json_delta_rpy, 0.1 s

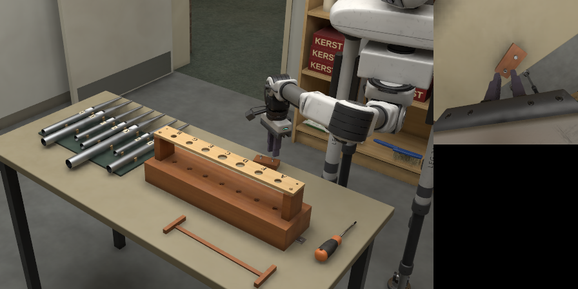R 337 -302 61, 0 -1 -100, -64 -77 0, 22. Base. Camera 1710 154 933, -78 -37 -51, -44 90 1

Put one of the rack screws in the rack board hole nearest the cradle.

{"arm": {"position": {"x": -0.2, "y": 0.2, "z": -5.7}, "rotation": {"roll": 0.3, "pitch": 0.3, "yaw": 0.0}}}
